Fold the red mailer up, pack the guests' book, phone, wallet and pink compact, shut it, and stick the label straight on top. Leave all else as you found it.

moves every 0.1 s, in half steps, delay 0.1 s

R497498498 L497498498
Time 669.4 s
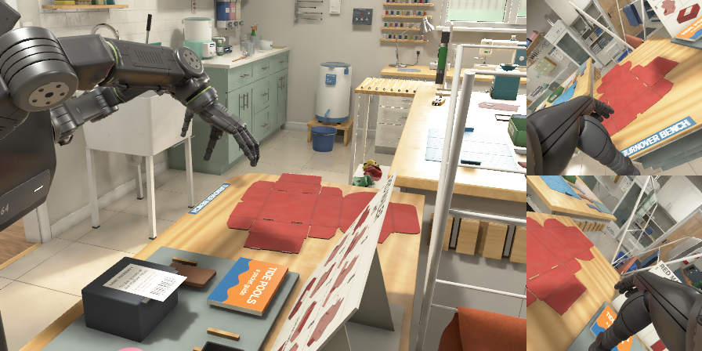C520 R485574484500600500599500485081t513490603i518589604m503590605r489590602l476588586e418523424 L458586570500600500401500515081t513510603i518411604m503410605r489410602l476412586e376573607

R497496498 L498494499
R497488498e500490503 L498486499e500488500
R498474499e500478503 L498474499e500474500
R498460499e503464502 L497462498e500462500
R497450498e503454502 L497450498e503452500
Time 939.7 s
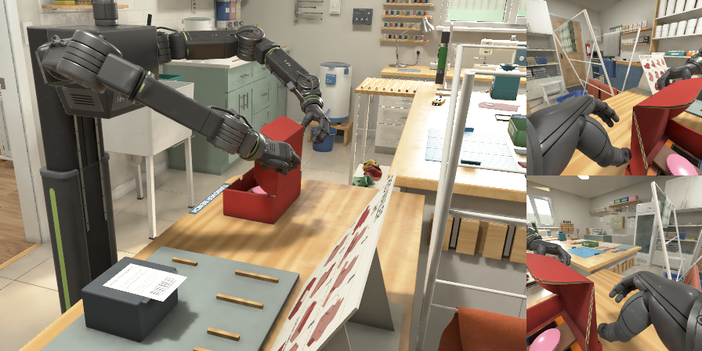C520 R510589518507573567599489502042t512512604i520566606m505567605r491534555l482533550e418526480 L532589575460574445428511568042t513488604i520433605m505434605r492466555l482467550e487533667

R484496525 L474498491
R488498526 L474498488
R492498527 L476498485
R497498528t502500500 L479498482
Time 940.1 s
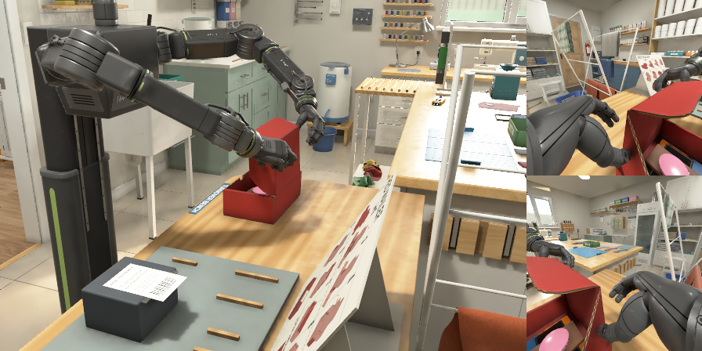C520 R508589523507574567599488502042t511512604i520566606m505567605r491534555l482533550e417525479 L528589574460574445428512568043t512489604i520433605m505434605r492466555l482467550e486531668

R500498530503502502500 L481498478498500503500
R505496534517506508500 L480496473492496517500
R508496536533510512500t503503501i500499500m500498501 L481496468486490532500t502497500i500502500m500501500
R512504531542514511500t503506500i500497500m500498500 L488502469478486536500t503494500m500502500l500500499
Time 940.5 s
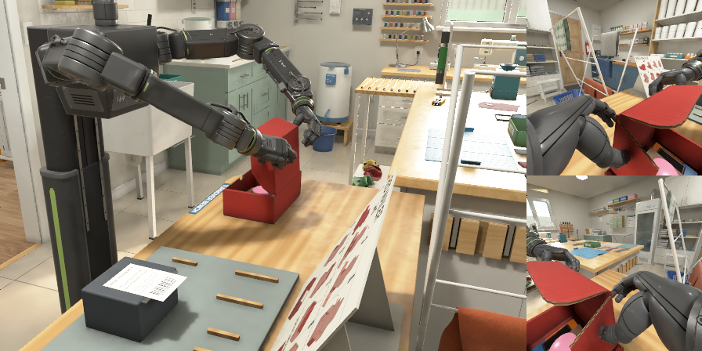C520 R509589528507570571600491499044t510510604i520566606m505567605r491534555l482533550e419525480 L525589569457570443426509567043t510489604i520433605m505434605r492466555l482467550e487531666

R514510525544518505500t504509499i500496499m500497499r500500498l500500498 L493510472472482531500t504491500i500504500m500503500r500500498l500500498
R514514518540520497500t503508499 L498514479469480525500
R513514512536522495500t502507500i500496500m500497500r500500498l500500498 L500514483469478522500t502493499i500504499m500504499r500500498l501500498
R510512507531520495500t501505500m500497500r500501498 L500512487474480518500t501494499i500504499m500504499r500500498l501499498
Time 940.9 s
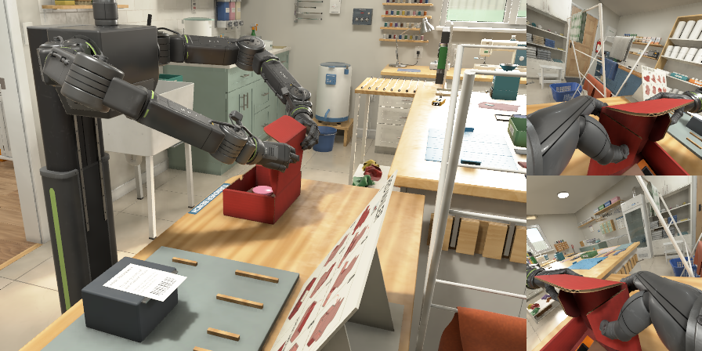C520 R512590533513550586599496487033t512517604i520562605m505564604r491534553l482533548e419536479 L524589564452550428419505558033t512482604i520437605m505437605r492466553l482467549e487541666

R505510506526518495500t501505500i500497500m500497500 L498512489478482513500
R502508507519518494500t501505499i500497499m500496499 L496508492483482510500t500495499i500502500m500502500
R500504507512516497500t500505499i500497499l501500499 L495506494488484506500i500502500m500502500
Rt500505499m500497500 Lt500495499m500502500
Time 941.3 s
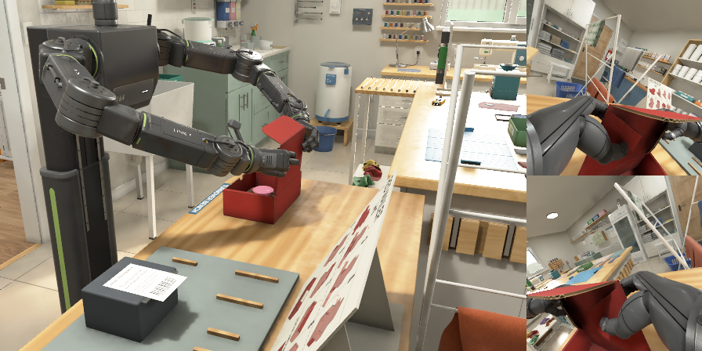C520 R513590533524536590597496475025t513521604i520558604m505559604r491535550l482533547e415548478 L525590563457537417412504547027t513480603i520441605m505441604r492466550l482466547e485551668

R498502506t500506499i500498500 L494502495t500495500
R498502506501502498500t500507499i500497500m500498500r500500501 L494502495499498502500t500494500i500501500m500502500
Rt500509498i499496500m500497499 Lt500493499i500502500m500502500
Rt500510498i499496500m500496499r500500501 Lt500491498i500504500m500503500
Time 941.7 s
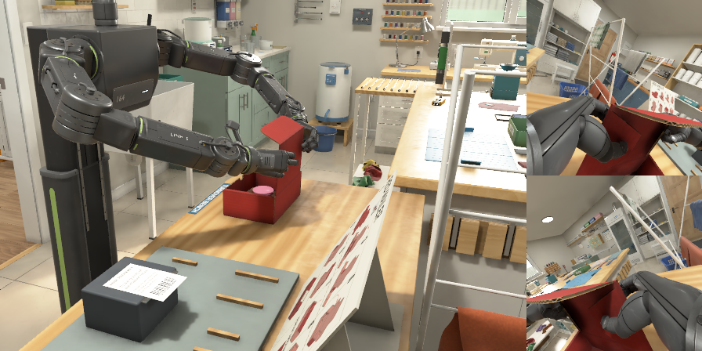C520 R513591533528535589596496472018t513524603i520554604m505556604r491535550l482533547e413552478 L525591563460535415410504544022t513477604i520443604m505443604r492466550l482466547e484553670

Rt500510497i500496499m500496499r500500501l500501499 Lt500490498i499505500m500504500r500500501
Rt501510497i500496499m500496499 Lt501490497i499505499m500504499l500500499
Rt501510497i500496499m500496499r500499500 Lt501490497i500505499m500505499
Rt501511497i499496499m500496499r500500499l500500499 Lt499504501i501497501m500498501r500501506l500501504
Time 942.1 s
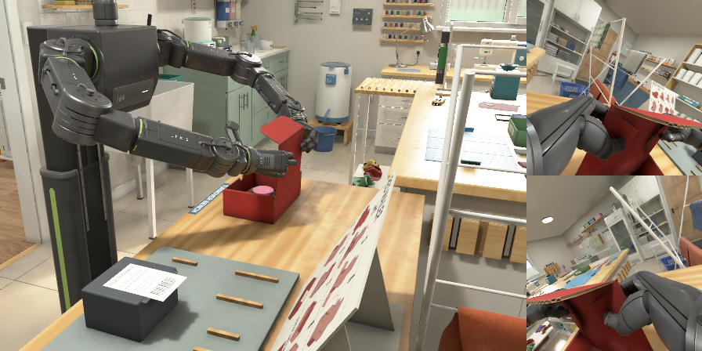C520 R513591533528535589596496472008t513529602i519549603m505551603r492535549l482534546e413552478 L525591563460535415410504544010t513471602i519449604m505448603r492465549l482466546e484554670

Rt499493502i501503502m501502503r500498507l500499504 Lt499507502i501498502m500499502r500501507
Rt499498501m500504502r500498506 L495500496t500502501i500498501m500499501r500501506
R499498504t500506498i501500500m500500501r500499504l501499502 Lt501491498i499503499m500504499r500500502l500500499
Rt499500501i500501501m500501501r500499503l501500501 Lt501482495i499507497m499507497r499499499
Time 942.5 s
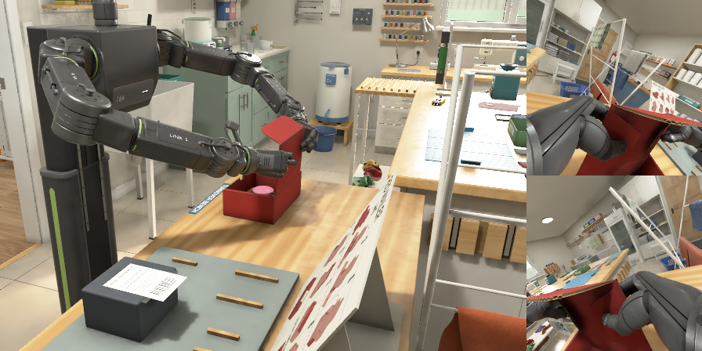C520 R513591533528535589596496472013t513526604i520552605m505553605r492534551l482533549e413552477 L525590563460535415410504544017t513476604i520447605m505447605r492466552l482467550e484553670

R501500506t499498501i500499501m500499501r500500504 L495502494t501485496i499505498m500505498r500500498l501500498
Rt500503500i499500500m500499500 Lt502483493i499506498m500505497r500499498l501499498
Rt501515495i499494497m500494497r500501502l500500499 L495500496t502482492i499507498m500505498r500499498
Rt502522491i499491496m500491495r500501499l500500498 L497500498t502480491i499509497m499507497l500500498
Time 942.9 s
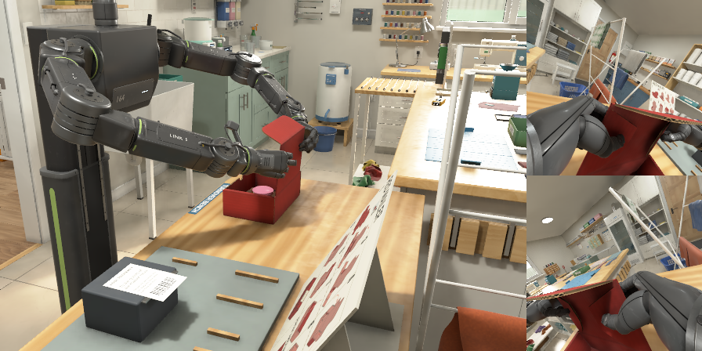C520 R513591533528535589596496472012t513526604i519551605m505551605r492534553l482533549e412552477 L525591563460535415410504544004t514468603i519451604m505453602r492464549l482467547e484554670

Rt502520491r500500498 Lr500500498l500500498
R499500504t502518492i498490496m499494497r500501498l501500498 Lt502480491i499510496m500507497
R498498503t502519492i498489496m499493497l501501498 L497500500l500499498
Ri498488496m499492497r500501498
Rl500500498 Li499510497l500499498
Rt502520491i498488495r500501498l500500498
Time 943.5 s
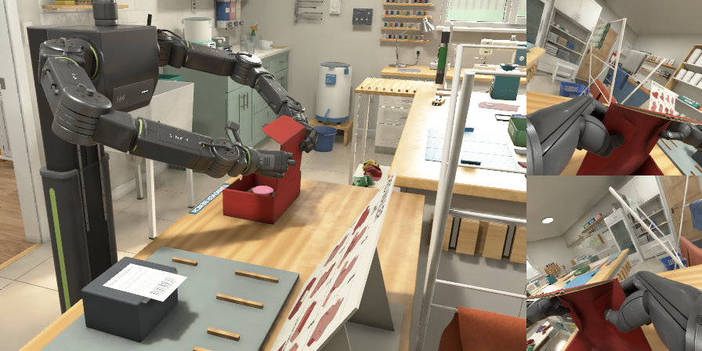C520 R513591533528535590596496472003t513532603i520549605m504547603r492536549l482534545e413552477 L525591563460535415410504544003t514468603i520451604m506453603r492464547l482465543e484554670

hold
hold
R492500507498500493500 L490498500498500493500
R486500509495500486500i498488495m500492496r500500499l500501499 L483498502495500486500
R476500512493498480500 L475500506491500478500
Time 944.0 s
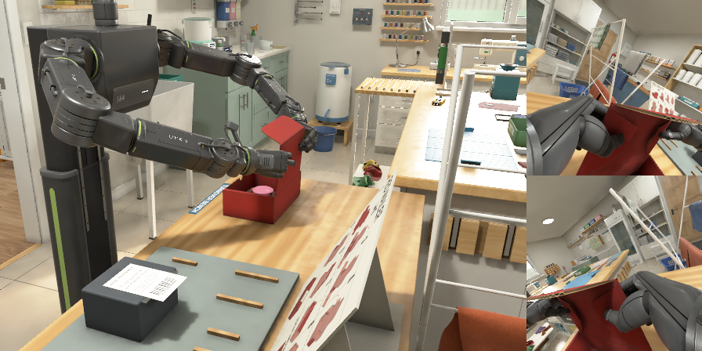C520 R512591533529535589596492472002t513532603i519548604m504547603r492536547l482534544e411554477 L524591563461535415410507544003t514468603i520451604m506453603r492464547l482465543e483556671

R469502515489498474500 L468502509490502473500
R465506517488500469500 L464504511488502469500
R464508518488500466500 L462508511486502465500
R462512517486500465500 L460512513485500464500
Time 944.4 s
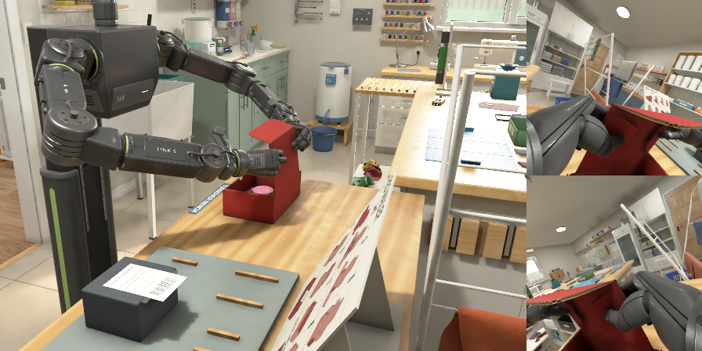C520 R508591535534535587593477473002t513532603i519548604m504547603r492536547l482535543e405562477 L520591565466536413413523543003t513468603i520452604m506453603r492464547l482465543e479563675

R462514517485500464500 L460514513485500464500
R465518517486500462500 L462518511485500464500e444582505
R466522515487500463500 L463520510486500465500e444578498
R469524515486500465500 L466522509486500465500
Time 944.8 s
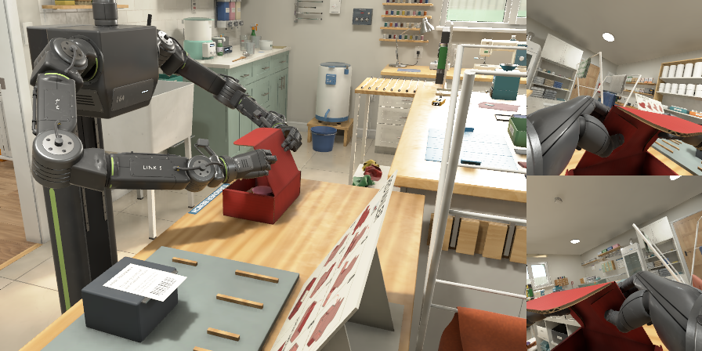C520 R501594538543534584584452476002t512532603i519547604m505547603r492536547l482535543e395578482 L513594568475534409422548540003t513467603i520452604m506452603r492464547l482465543e467580678

R470524513487500468500 L468524509487500468500
R477524510489500472500 L475522506489502472500
R483520510492500477500 L479520504491500478500
R487516508495500484500 L486514502495500484500t504481491i498509496m499509496
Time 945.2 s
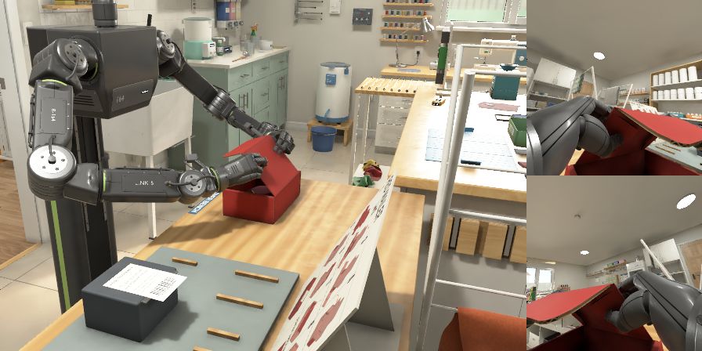C520 R497597539549531581574436480003t512532603i519547604m505548603r492536547l482535543e390586487 L509597569481532407432564536003t513467603i520452604m506452603r492464547l482465543e459589677

R491512506496500489500 L490510500496500489500
L493506500
Rt504520491m500490495
hold
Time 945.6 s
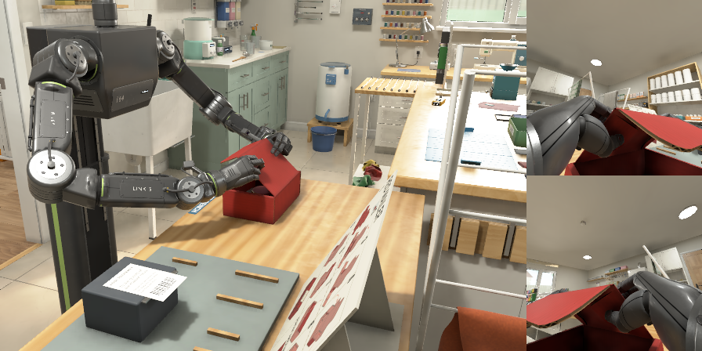C520 R496599540551530581571432481003t512532603i519547604m505548603r492536547l482535543e389588488 L508599570483531406435568534003t513468603i520453604m506452603r492464547l482465543e457591676

hold
Lt502490496i499504498m499505498
Lt500499500i500500501m500501500
Lt500501500i500499500m500499500
Lt500501500i500499500m500498500
Lt500502500i500498500m500498500
Lt500502500i500497500m500497500
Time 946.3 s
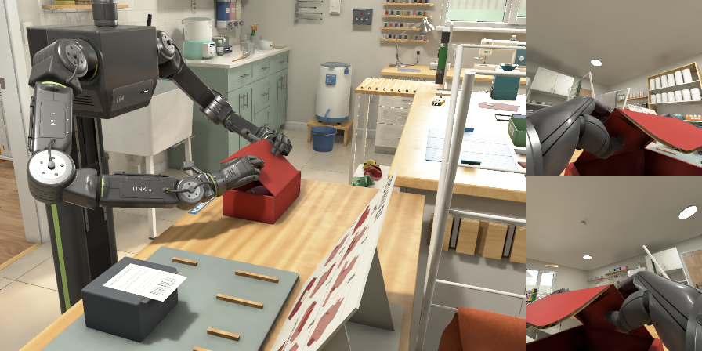C520 R496599540551530581571432481003t512532603i519547604m506548603r492536547l482535543e389588488 L508599570483531406435568534008t512471603i520451604m506450603r492464547l482465543e457591676

Lt501510500i500490500m500491501r500502503l500500502
Rt505520491m499490495 Lt501515500i500488500m500489501r500503504l500501503
Lt501515500i500490501m499491501r500502507l500502505
Lt501511500r500501507
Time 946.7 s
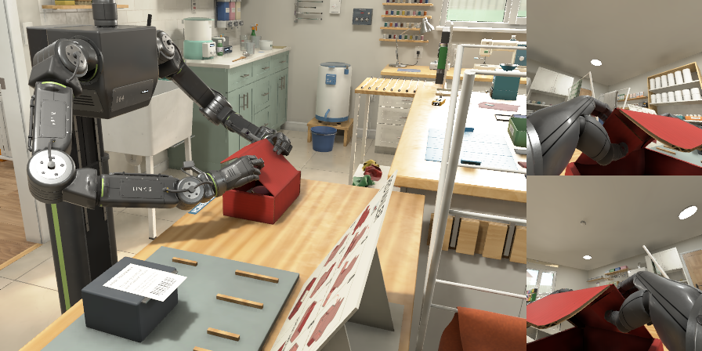C520 R496599540551530581571432481003t512532603i519547604m506548603r492536547l482535543e389588488 L508599570483531406435568534034t512486604i520439605m506439605r492467550l482467546e457591676

Lr500500507l500500502
Lt501502501r500500506l501500501
Lt501500501r500499506l501500502
Lt501498501r499498506
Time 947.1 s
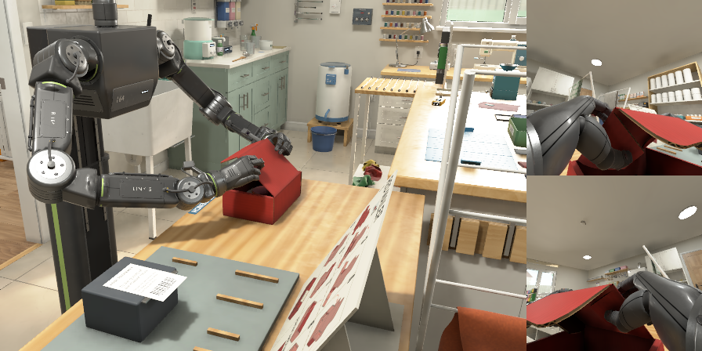C520 R496599539551530581571432481003t512532603i519547604m506548603r492536547l482535543e389588488 L508599570483531406435568534042t513492604i520437605m505437605r492467555l482467549e457591676

L497498498t501496501m500499501
L499494504t501495500
L504490515t501503500i500492500m500493500r500499503
L511486528t500505500m500493500r500499502
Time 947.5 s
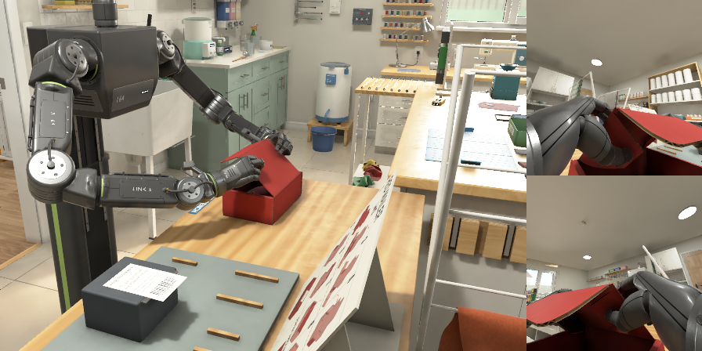C520 R496599539551530581571432481003t512532603i519547604m506548603r492536547l482535543e389588488 L508598571483531406435568534042t513490605i520435605m505435606r491466560l482467550e457590677

L521484543r500500498
L528482556t500508499i500493500m500492500r500501497
L523478552510500500500t500505499m500494500r500501497
L508476536527498500500t500508500i500491500m500491500r500500498
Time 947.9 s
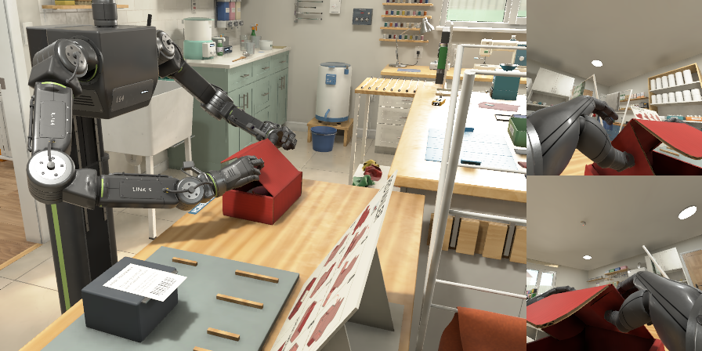C520 R496599539551530581571432481003t512532603i519547604m506548603r492536547l482535543e389588488 L513595579482532407435567535060t513498604i520425606m505425605r491466557l482467550e458585682

Rt506520492m499489495 L493474520543498502500t500507500i500491500m500491500r500500498
L486474512550496503500
L487476510549496501500
L489478512543496502500
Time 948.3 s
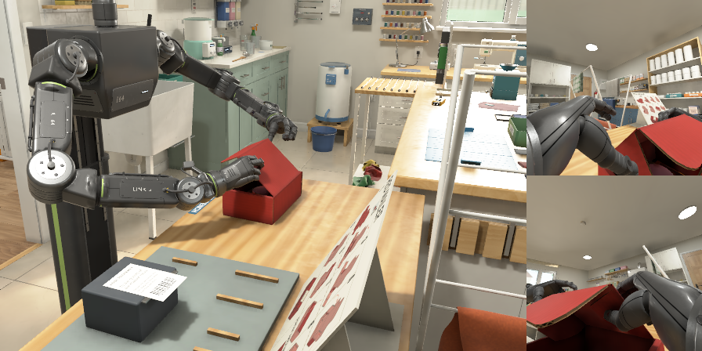C520 R496599539551530581571432481003t513532604i519547604m506548603r492536547l482535543e389588488 L511592582484557419433554551076t513505604i520416605m505416606r491466556l482467550e466566691

L490480510540496503500
L491482508540496503500
L491482508539498501500
L494482511539498501500
